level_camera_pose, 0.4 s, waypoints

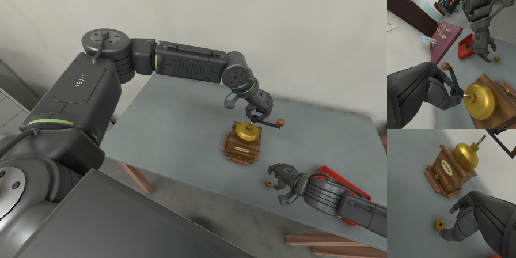R 285 574 187, -1 100 0, -11 0 99, 24, tips 12 14 104, 12 65 105, 5 37 62, -8 34 55, -18 32 50. L 209 413 346, 10 98 15, -95 5 29, 10, tips 13 -22 104, 13 -52 105, 6 -37 53, -8 -36 47, -18 -35 43. Base. Camera 626, 0 81 58, 100 0 0
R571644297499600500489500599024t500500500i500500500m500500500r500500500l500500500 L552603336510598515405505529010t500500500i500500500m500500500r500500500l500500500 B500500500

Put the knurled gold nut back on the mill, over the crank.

R571644297500600500489500599025i500499500m500500499l500500499 L552603337510598515405505529000t501488497i502511496
